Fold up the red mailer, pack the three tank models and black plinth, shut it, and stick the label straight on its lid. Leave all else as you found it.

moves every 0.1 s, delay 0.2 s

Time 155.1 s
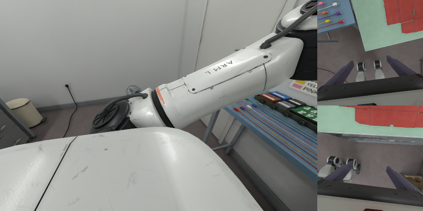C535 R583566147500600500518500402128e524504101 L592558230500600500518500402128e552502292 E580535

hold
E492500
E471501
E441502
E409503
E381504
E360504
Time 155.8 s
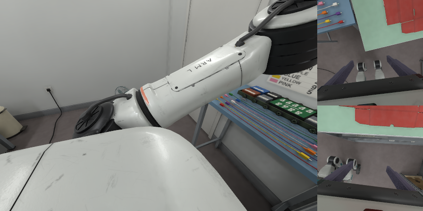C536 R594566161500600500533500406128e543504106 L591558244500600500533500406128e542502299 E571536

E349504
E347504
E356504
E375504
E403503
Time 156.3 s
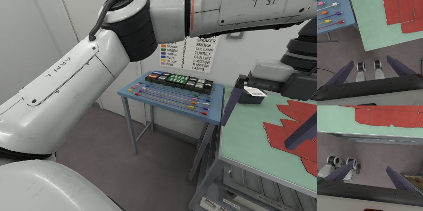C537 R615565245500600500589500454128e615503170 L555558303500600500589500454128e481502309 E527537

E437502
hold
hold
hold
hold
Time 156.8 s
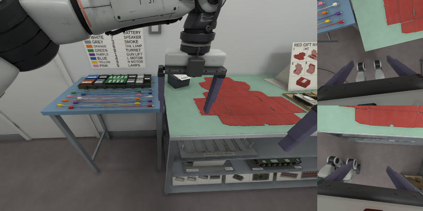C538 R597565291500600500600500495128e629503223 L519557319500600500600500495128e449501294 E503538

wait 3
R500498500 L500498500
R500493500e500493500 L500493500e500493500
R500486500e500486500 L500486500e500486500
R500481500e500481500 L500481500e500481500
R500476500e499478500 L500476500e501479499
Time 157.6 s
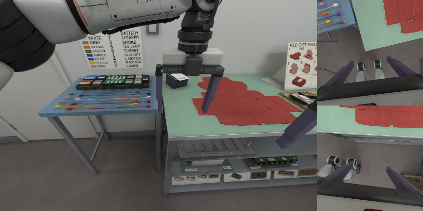C538 R597564292500600500600500496128e629504224 L518557319500600499600500496128e449502294 E502538

R500476500e499478500 L500476500e501478499
R500479500e500480500 L500479500e500479500
R500479500e500479500 L500479500e500480500
R500479500e500479500 L500479500e500480500
R500481500e500480500 L500481500e500480500
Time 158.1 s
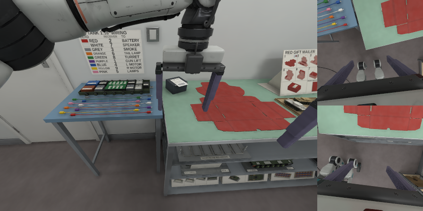C538 R597563292500600500600500496128e629502224 L518555319500600500600500496128e449501293 E502538

R500482500e501481500 L500482500e500480500
R500480500e500480500 L500480500e500480500
R500480500e500480500 L500480500e500480500
R500480500e500480500 L500480500e500480500
R500480500e500480500 L500480500e500480500
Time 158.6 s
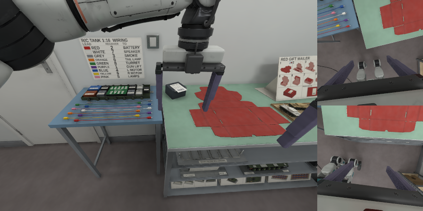C538 R597563292500600500600500496128e629502224 L518555319500600500600500496128e449501293 E502538

R500481500e500480500 L500481500e500481500
R500483500e501482500 L500483500e500482501
R500488500e502484500 L500488500e499483502
R500494500 L500494501
hold
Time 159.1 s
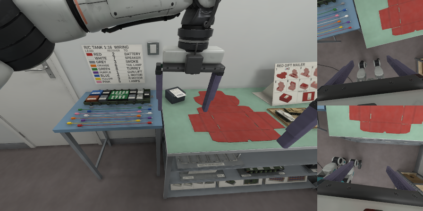C538 R597564292500600500600500496128e629503224 L518556319500600500600500496128e449502293 E502538

L500500500
hold
hold
R498502517503506501495 L498500512501494494496
R496505536507514502485 L496501527502487488488
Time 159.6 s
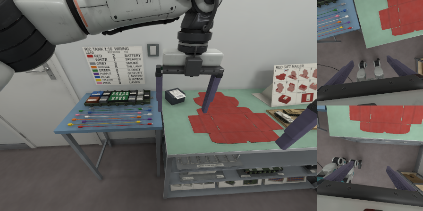C538 R597565292500600500600500496128e629503224 L518557319500600500600500496128e449501294 E502538

R493508554510520503500 L491502542502479481500
R491510567513523504474 L487500551502474477479
R488511576516525506500 L481497556502472474500
R486510580518525508482 L476495558502471473489
R482508580519523511500 L471492557502470472500e445519493
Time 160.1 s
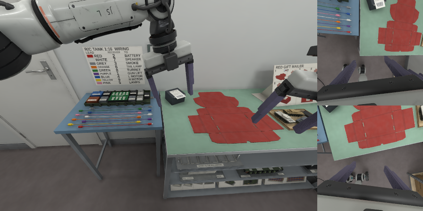C538 R593569321497598519592510462102e622495239 L512557342533594510587465534107e427508297 E502538

R479505580520522514486 L467488555501470472491
R475499579522522518500 L461485551501471472500
R472493578523521522487 L458483549501471471490
R470482571524520526500 L455479545501472470500
R470472563524518529488e492508519 L453476541502474469489
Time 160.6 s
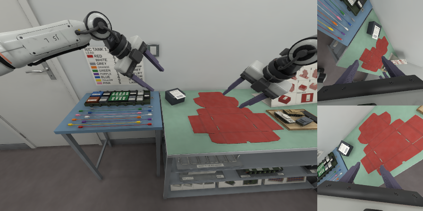C538 R581571364487582555561551439064e613495258 L493551371563566540528432568079e400521290 E502538

R472460552523515531500e493504512 L452472536503475468500
R477451542521513533490e483490509 L454467533503476467488
R483441531521510534500 L459460527504479465500
R492435522520509533490e488487499 L464457521505482465488e485501485
R503445513516507527500e505500495 L476462513504488471500e492491490
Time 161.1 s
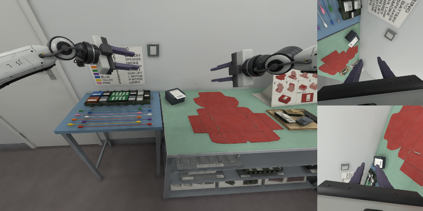C538 R567549390470540587502591459042e605493265 L468534390565523573454435561056e384530279 E502538

R510459506512505520500e514508494 L491467506504494478500e499477494
R510466503509504516500e517512494 L495472505504496482500e504468496
R509467502508504516489 L492472505504495483488e505475498
R518459500510505521500 L484464504505494477500e502490499
R533448496512507529490 L476454503505493468488
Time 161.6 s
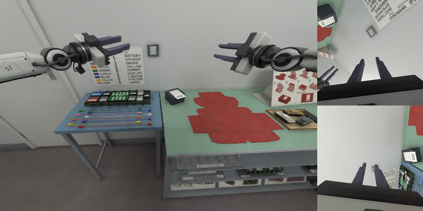C538 R570526394470508595462591481021e610496262 L460517395556491582423459548032e382520276 E502538

R549447491511509535500 L470452502504494462500
R557455487508510538500 L467458500502496460500
R545472490505507528500 L474473500500498470500
R520488495502503512500 L488489500500499486500e501500501
R504498500501501503500
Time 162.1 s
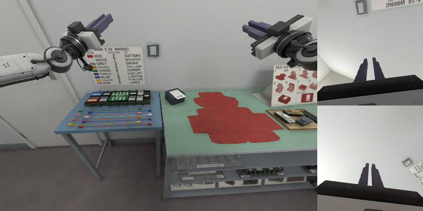C538 R593502390490480597417555503011e621502253 L446496395531459586409512539020e382523276 E502538

hold
hold
hold
R527492492501504516489 L490499502495502484489
R555485485503508532500 L480499505490504468480
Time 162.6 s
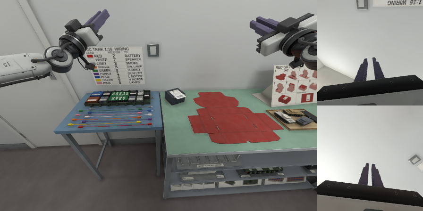C538 R594502390491478597415553504011e621502253 L445495395530457586409514539020e382522276 E502538

R566487481504510538500 L478504507487505462500
R564494480504510539500 L480512509485505462500e500504501
R561501479505510539500 L483521510483505463500e500501500
R559507477506510538500 L487527508483504463500e500501500
R557513475506510538500 L492533507482503464500
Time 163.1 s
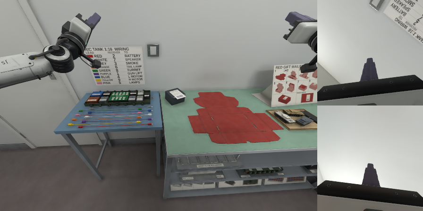C538 R623497381520476595402495520000e627506245 L435498399512465593438570535000e382525276 E502538

R554517474506510538500 L497537505481503464500
R549522473507510538500 L501539502480503464500
R545527472508511537500 L505542499480503465500
R541532471508511537500 L510543495479502465500e500500500
R537536470508512537500 L514544491478501466500e500499500
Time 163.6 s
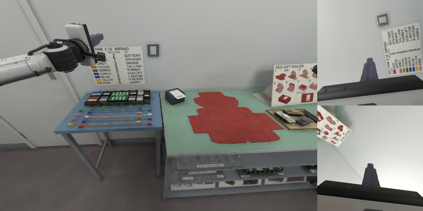C538 R652506367550491586435430530000e632515236 L433517401504494600501600506000e382526277 E502538

R531539469509512537500 L519544486477500466500e501499501
R524543470509512537500 L522545482476499467500
R518546471509512537500 L527544476476498468500
R512547472508513537500 L529542471474497469500
R504550474508513536500 L531541464472496470500
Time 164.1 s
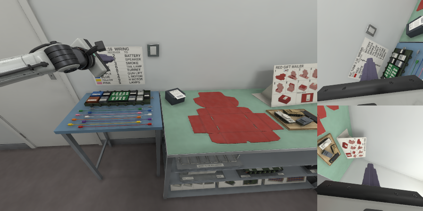C538 R669527351564519574503403522000e636527228 L443541394512531594560573468000e382527277 E502538

R497552476507513536500 L533540457471495472500
R489554478506513537500 L533539448469493475500e500499500
R480554480506513537500 L530537440467492479500e501496500
R469554483504514537500 L519534431466488486500e500495499
R459553486503513538500 L506530425468484493500e499495498
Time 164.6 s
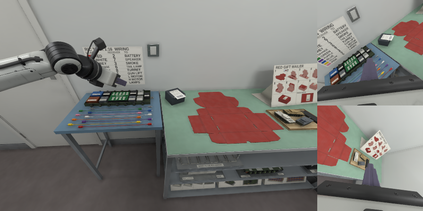C538 R668555337555553564569427500000e637538222 L460563371528566570588510454000e382529278 E502538

R448550489501511538500 L489523426473481502500e498490496
R437547492498510537500 L475517431478480509500e499488496
R429539496496508534500 L470510446485483512500e499488496
R424531499495505530500 L472504463491487511500
R421522500494502525500 L482501481496493507500
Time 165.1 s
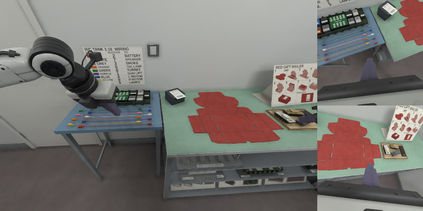C538 R640582331522580556597488479000e637543220 L457576333512591539599492487000e381525276 E502538

R420513501493499520500e498466523
R420504501492496515500
R420498499492494511500
R422490496493492505500
R424485491493490501500e478459539
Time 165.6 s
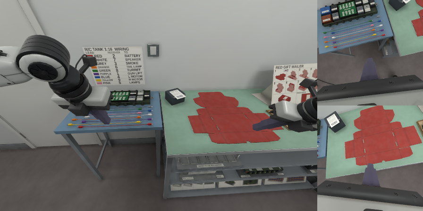C538 R594590330488589543595523478000e635522234 L451577325502594534600500496000e381523275 E502538

R430479487495489494500e472457538
R438476484497489489500e465454535
R454475484499491486500e463456526
R471478486501493485500e467465516
R487487492501496491500
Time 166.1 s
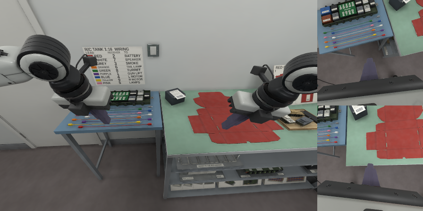C538 R560580323495594533599508492000e619498253 L451577325501594534600500496000e381523275 E502538

R496496498
hold
hold
L499500499500499500500
hold
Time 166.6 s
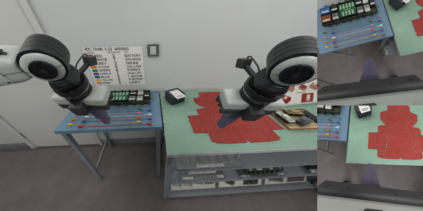C538 R556576321501594534600500496000e613493255 L451576325502594534600500495000e381523275 E502538

R501500500 L500500500
R503499501
R508497501501502499500
R513495502502504499500
R519494502502505499500e505498489
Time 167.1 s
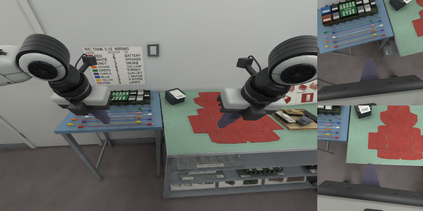C538 R557576321501594534600500495000e614493254 L451576325501594534600500496000e381523275 E502538

R524493502502506499500e507498485
R528491501502507499500e509500482
R532490500502509499500e510502480
R535490499503510500500e511503478
R537491497503511500500e513505475
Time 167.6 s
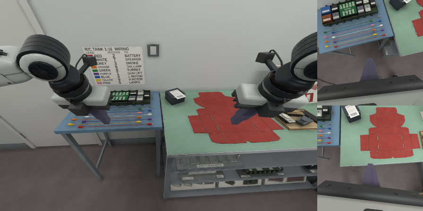C538 R571571322507592538598499482000e619494245 L451576325501594534600500496000e381523275 E502538

R538491495503511501500e513508474
R538493493502511502500e514511473
R537495490502512503500e513514474
R535498489502512504500e514518474
R532502488501511504500e513521476
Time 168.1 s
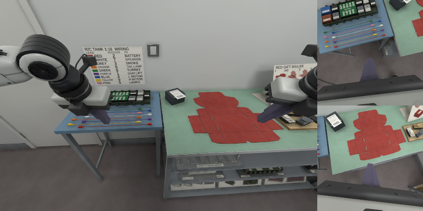C538 R590568320512591540593504465000e625498234 L451576325501594534600500496000e381523275 E502538

R527505487500510505500e512524479
R521509487500509506500e512528482
R514512489500507507500e511530485
R507515492499505508500
R500516494499503508500e508534496
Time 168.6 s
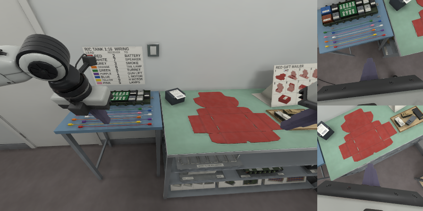C538 R605571313508591540583516447000e634515219 L451576325501594534600500496000e381523275 E502538

R494516496499502508500e507537501
R487517499498500508500e505534508
R481516502498497507500e503532514
R475514504498495506500e501533518 Le500500499
R470511506499493505500e500531523
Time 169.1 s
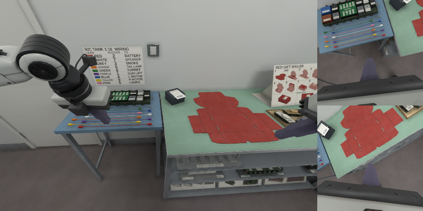C538 R601579311495593537579526445000e637530220 L451576325501594534600500496000e381523275 E502538

R467508508499492503500e498524527
R466506508499491501500e495519531
R466502509499489500500e494514532
R466501508499489499500e493509532
R468499507500489497500e490504534
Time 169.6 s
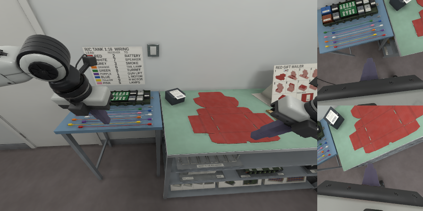C538 R584584315484593534585530457000e636545233 L451576325501594534600500496000e381523275 E502538

R469496506501489496500e490500531
R472495506501489495500e490496529
R475495505501490494500e488492530
R478494505501491493500e489490527
R482493504502492492500e489489524
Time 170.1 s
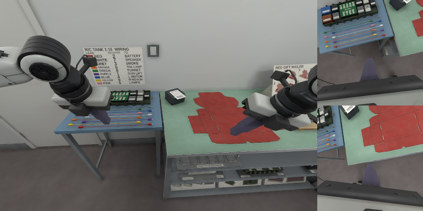C538 R567583318485594530594523475000e631547250 L451577325501594534600500496000e381523275 E502538

R485493503502493492500e488487522
R488494502502493493500e490488517
R490494503502494493500e492487514
R492495502502495493500e492488513
R494494502501496495500e492490510
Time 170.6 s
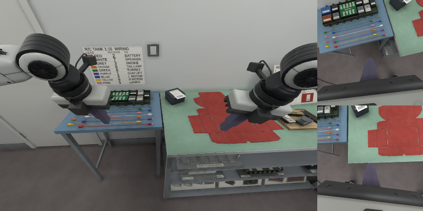C538 R558579320495595532599508491000e624539265 L451576325501594534600500496000e381523275 E502538

R496496501501497496500e494491507
R497498501501498497500e497493504
R498498501501499498500
hold
R500500500
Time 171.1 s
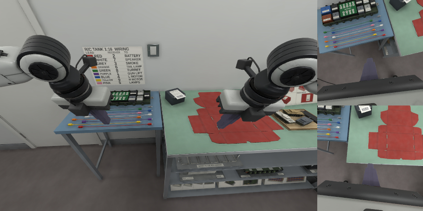C538 R556577321501594534600501496000e621535268 L451576325501594534600500496000e381523275 E502538

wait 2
B500500501
B500500506
B500500513
L500500500 B501500520
B501500526
B501500532
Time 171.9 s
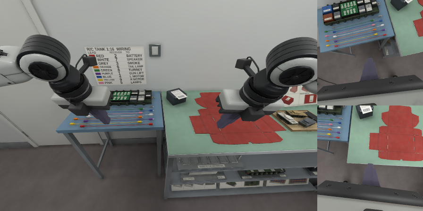C538 R556577321501594534600500496000e621535269 L451576325501594534600500496000e381523275 E502538

R499500500 L499500500 B501500539
B501500545
B501500550
B501500555
R500499500 L500500499 B502500560
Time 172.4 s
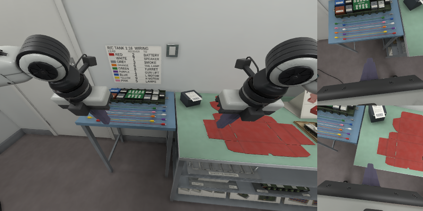C538 R556577321501594534600500496000e620535271 L451576325501594534600500496000e380523272 E502538

B502500565
R499500501 L499500500 B502500569
B502500573
B502500576
R500500500500499500500 B502501579
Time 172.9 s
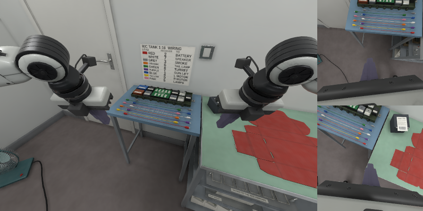C538 R556577321501594534600500496000e621534269 L451576325501594534600500496000e381523274 E502538

B502501581
B502500582
B502500583
B502500584
B502500585
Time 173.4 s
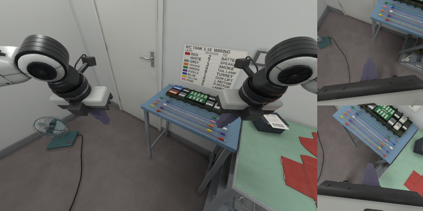C538 R556577321501594534600500497000e621535269 L451576325501594534600500496000e381523274 E502538

B502500584
B502500583
B502500581
B502500579
B502500577
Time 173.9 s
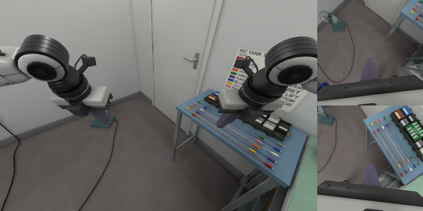C538 R556577321501594534600500497000e621535269 L451576325501594534600500496000e381523274 E502538

B502500574
B502500570
B502500566
B502500561
B501501557
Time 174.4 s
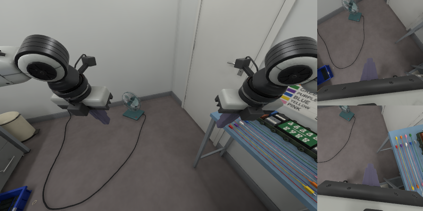C538 R556577321501594534600500497000e621535269 L451576325501594534600500496000e381523274 E502538

B501501552
R500500499 L500500500 B501500546
B501499540
B501500534
R501500500 L501500500 B501500528
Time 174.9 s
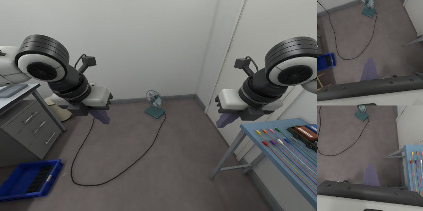C538 R556577321501594534600500497000e620535271 L451576325501594534600500496000e380523273 E502538

B501500521
R501500500500501500500 B500500515
L501500500 B500500508
B499500503
B495500500
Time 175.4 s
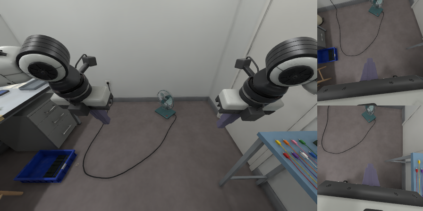C538 R556577321501594534600500496000e621535269 L451576325501594534600500496000e381523275 E502538

B487500499
R500499498 L500499499 B479500499
B472500499
B466500499
B460500499
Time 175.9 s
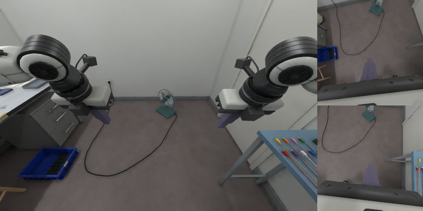C538 R556577321501594534600500496000e621534267 L451576325501594534600500496000e381523273 E502538

B454500499
B449500499
B444500499
B440500498
B436500498
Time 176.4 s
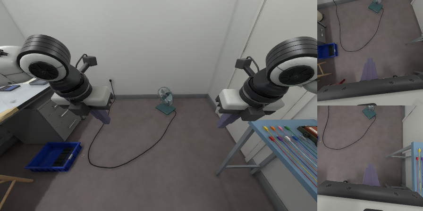C538 R556577321501594534600500496000e621534269 L451576325501594534600500496000e381523275 E502538

B433500498
B431500498
B429501498
B428501498
B428500498
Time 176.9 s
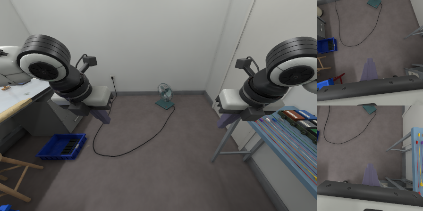C538 R556577321501594534600500496000e621535265 L451576325501594534600500496000e381523271 E502538

B429500498
B430500498
B432500498
B434500498
B438500498
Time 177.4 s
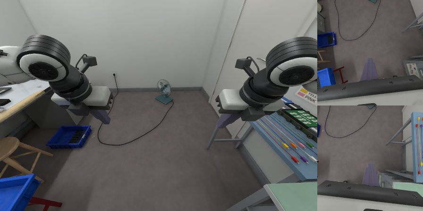C538 R556577321501594534600500496000e621535269 L451576325501594534600500496000e381523275 E502538

B442500499
B447500499
B452500499
B457500498
B463500499
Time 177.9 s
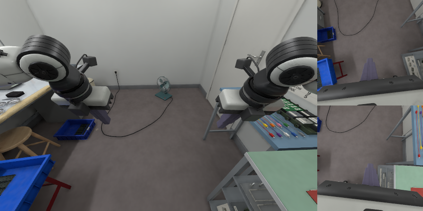C538 R556577321501594534600500496000e621535269 L451576325501594534600500496000e381523275 E502538

B470500499
B477500499
B484500499
B491500500
B497500499
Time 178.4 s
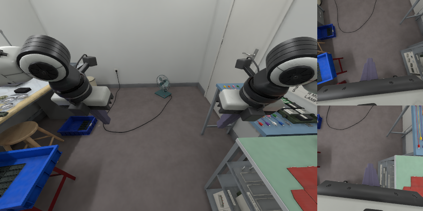C538 R556577321501594534600500496000e621535269 L451576325501594534600500496000e381523275 E502538

B500500495
B501500488
B501500481
B501500474
R501500500 L501500500 B502500467
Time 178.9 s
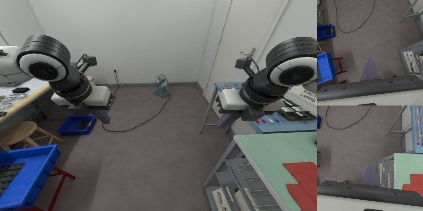C538 R556577321501594534600500496000e621535268 L451576325501594534600500496000e382523276 E502538

B502500460
B502500454
L501500500500501500500 B503500448
B504500443
B504500438
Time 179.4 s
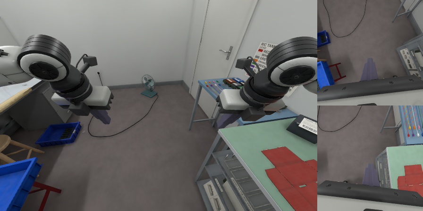C538 R556577321501594534600500496000e621535268 L451576325501594534600500496000e381523275 E502538

R501500500 B504500433
B504499429
B505499426
B505500423
B505500420
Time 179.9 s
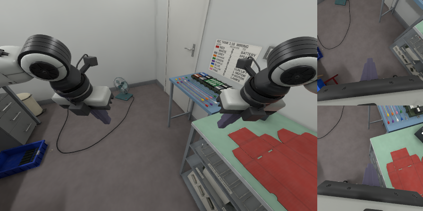C538 R557577321501594534600500496000e623535265 L451576325502594534600500495000e383523279 E502538

L500500500 B505500418
B505499417
B505499416
B505500416
B505500417
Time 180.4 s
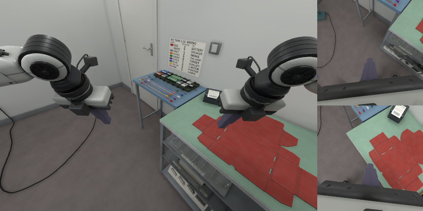C538 R556577321501594534600500496000e623535264 L452577326502594534600500495000e384523279 E502538

B505500419
B505499420
B505499422
B504500425
B504500429
